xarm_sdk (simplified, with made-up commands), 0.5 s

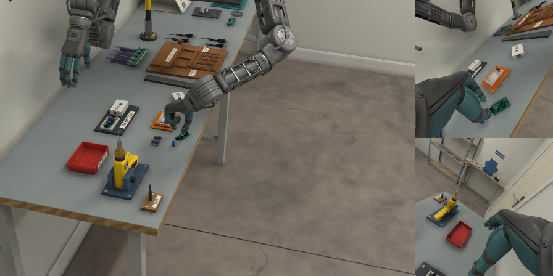R 609 -184 1038, 0 0 -100, 100 0 0, 96, tips 15 -12 123, 21 106 124, 4 106 125, -13 107 122. L 530 101 845, -1 -4 -100, 40 92 -4, 10, tips 15 -29 125, 15 -64 126, 6 -43 74, -10 -40 66. Base. Camera 1992 474 1869, -80 -15 -57, -22 98 4
right.set_servo_cartesian([608.9, -183.6, 1038.2, 180.0, 0.0, 90.0])
right.set_gripper_position(850)
right.move_thumb(14.9, -12.0, 123.1)
right.move_index(21.1, 105.7, 124.2)
right.move_middle(3.9, 106.3, 125.3)
right.move_ring(-12.6, 106.7, 121.6)
left.set_servo_cartesian([529.9, 101.4, 844.7, -177.7, 0.4, 156.7])
left.set_gripper_position(85)
left.move_thumb(15.0, -29.2, 124.6)
left.move_index(15.3, -64.3, 125.6)
left.move_middle(6.4, -43.3, 74.3)
left.move_ring(-10.0, -40.3, 65.8)
base.move(0.0, 0.0, 0.0)

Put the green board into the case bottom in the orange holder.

right.set_servo_cartesian([609.1, -183.6, 1038.3, 180.0, 0.0, 90.0])
left.set_servo_cartesian([524.3, 105.9, 839.7, -178.4, 0.4, 156.7])
left.set_gripper_position(82)
left.move_thumb(15.0, -29.3, 124.5)
left.move_index(15.1, -64.5, 125.3)
left.move_middle(6.3, -43.5, 74.2)
left.move_ring(-10.0, -40.2, 65.9)
